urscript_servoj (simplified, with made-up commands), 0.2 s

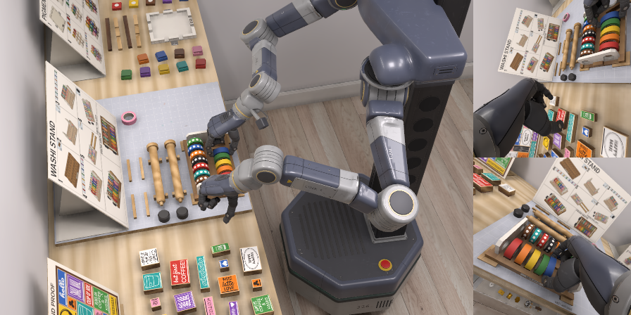R joints 4 53 -78 93 12 -85 76, 478 92 59, 10 11 -99, 99 7 10, 26, tips 15 18 124, 15 73 125, 7 45 63, -10 42 56, -22 42 51. L joints 77 73 -74 97 75 -65 -33, 521 369 161, 22 26 -94, -75 66 0, 34, tips 15 -13 124, 15 -80 126, 6 -44 74, -10 -40 66, -21 -39 60. Torso joints 545. Base. Camera 567 1299 1476, -7 -64 -77, -99 13 -2
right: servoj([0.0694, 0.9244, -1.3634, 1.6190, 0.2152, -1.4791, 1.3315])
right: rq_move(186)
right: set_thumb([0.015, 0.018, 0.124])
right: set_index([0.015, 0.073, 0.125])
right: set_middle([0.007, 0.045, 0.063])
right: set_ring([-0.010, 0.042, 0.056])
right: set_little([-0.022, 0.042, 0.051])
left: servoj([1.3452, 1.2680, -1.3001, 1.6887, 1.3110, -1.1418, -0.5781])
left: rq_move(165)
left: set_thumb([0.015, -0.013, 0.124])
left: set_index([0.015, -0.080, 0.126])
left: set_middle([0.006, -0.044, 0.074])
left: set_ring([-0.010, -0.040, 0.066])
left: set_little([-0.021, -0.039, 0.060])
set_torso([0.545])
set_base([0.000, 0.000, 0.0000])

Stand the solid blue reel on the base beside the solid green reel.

right: servoj([0.1077, 0.8969, -1.3693, 1.6370, 0.2069, -1.4399, 1.3345])
right: rq_move(228)
right: set_thumb([0.016, 0.035, 0.121])
right: set_index([0.017, 0.057, 0.122])
right: set_ring([-0.011, 0.042, 0.056])
right: set_little([-0.022, 0.042, 0.050])
left: set_index([0.015, -0.081, 0.126])
left: set_middle([0.006, -0.043, 0.074])
set_base([0.000, 0.000, -0.0001])
